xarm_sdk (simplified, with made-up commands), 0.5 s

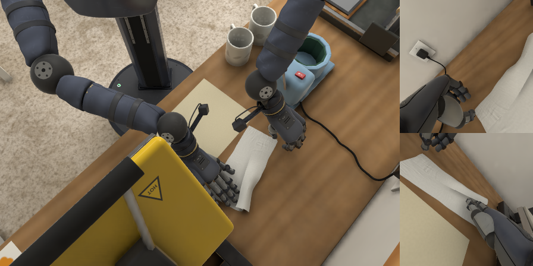R 560 250 -12, 10 -6 -99, 63 77 2, 30, tips 56 104 74, 26 144 97, 4 153 102, -18 145 97, -40 123 85. L 474 463 35, -7 8 -99, -68 -73 -2, 24, tips 15 -28 124, 21 -66 125, 4 -66 125, -12 -67 122, -27 -69 109. Camera 760 238 859, -36 0 -93, 2 100 -1
right.set_servo_cartesian([560.3, 249.7, -11.9, 179.1, 6.8, 140.6])
right.set_gripper_position(264)
right.move_thumb(55.5, 103.6, 74.1)
right.move_index(26.4, 143.7, 96.6)
right.move_middle(4.2, 153.1, 102.2)
right.move_ring(-17.5, 144.7, 97.3)
right.move_little(-39.9, 122.8, 85.2)
left.set_servo_cartesian([474.2, 462.9, 35.4, -179.1, 6.1, -42.8])
left.set_gripper_position(209)
left.move_thumb(15.0, -27.6, 124.4)
left.move_index(21.0, -66.1, 125.2)
left.move_middle(4.3, -66.3, 125.1)
left.move_ring(-12.3, -66.7, 121.7)
left.move_little(-27.2, -68.8, 109.3)

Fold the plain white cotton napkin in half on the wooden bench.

right.set_servo_cartesian([560.6, 248.7, -15.0, 180.2, 6.7, 140.6])
right.set_gripper_position(242)
right.move_thumb(55.9, 103.6, 74.7)
right.move_index(26.5, 143.7, 96.7)
right.move_middle(5.3, 148.5, 107.0)
right.move_ring(-17.4, 144.9, 97.2)
right.move_little(-40.0, 122.8, 85.3)
left.set_servo_cartesian([471.7, 457.0, 31.4, -180.6, 6.7, -44.1])
left.set_gripper_position(243)
left.move_thumb(14.9, -25.4, 124.4)
left.move_index(21.0, -68.1, 125.2)
left.move_middle(4.3, -68.3, 125.1)
left.move_ring(-12.3, -68.7, 121.7)
left.move_little(-27.2, -70.8, 109.3)
